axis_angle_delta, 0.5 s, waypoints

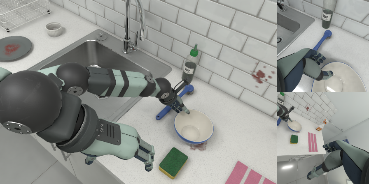R 469 7 1324, 0 0 -100, 100 0 0, 81, tips 13 -10 103, 18 89 104, 3 90 105, -11 90 102. L 740 360 982, 68 -34 -65, 11 -83 54, 40, tips 13 -13 104, 18 -66 105, 3 -66 105, -10 -66 102. Camera 468 -185 1708, 10 66 -74, 99 -11 4

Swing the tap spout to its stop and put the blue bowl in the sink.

right position: 0.0 0.0 0.0; rotation: 0.62 -0.78 0.03 0.1
left position: 0.2 -1.0 -2.8; rotation: -0.11 -0.75 0.65 0.1; gripper: 2.6; thumb: 0.0 -0.8 0.0; index: 0.0 0.8 0.0; middle: 0.0 0.7 0.0; ring: 0.0 0.9 0.0
